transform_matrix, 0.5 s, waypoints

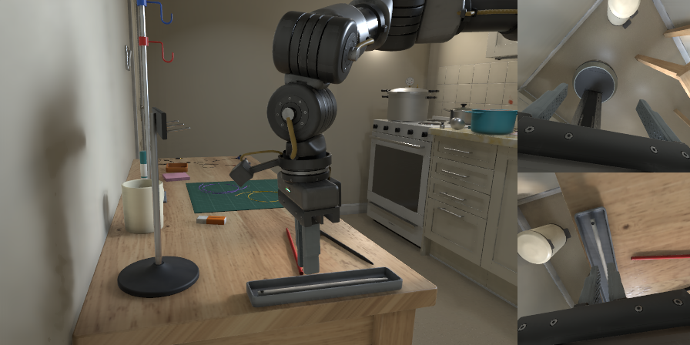R 550 -529 899, -6 5 -100, -59 -80 0, 13. L 387 -22 1177, 0 0 -100, 0 -100 0, 110. Camera 975 -269 1129, -75 -62 -21, -64 77 1
right matrix: 0.801 -0.595 -0.063 0.550 -0.593 -0.804 0.047 -0.529 -0.079 0.000 -0.997 0.899; gripper: 0.013
left matrix: 1.000 0.001 -0.001 0.387 0.001 -1.000 0.001 -0.022 -0.001 -0.001 -1.000 1.177; gripper: 0.110

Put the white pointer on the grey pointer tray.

right matrix: 0.801 -0.595 -0.067 0.550 -0.593 -0.804 0.047 -0.529 -0.082 0.002 -0.997 0.962; gripper: 0.090
left matrix: 1.000 0.001 0.000 0.386 0.001 -1.000 0.001 -0.021 0.000 -0.001 -1.000 1.177
